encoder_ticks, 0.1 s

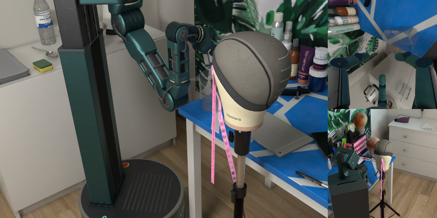R joints 39 39 140 84 -107 -152, 399 -14 245, 18 62 -77, -84 -31 -45, 69, tips 0 -43 151, 37 21 150, -37 21 150. Torso joints 487. Camera 480 -1400 833, -17 84 -51, 98 16 -6
2494,2494,3641,3000,825,320,69,0,-43,151,37,21,150,-37,21,150,487

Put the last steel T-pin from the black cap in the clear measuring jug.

2540,2540,3621,3050,842,350,68,0,-43,151,37,21,150,-37,21,150,487
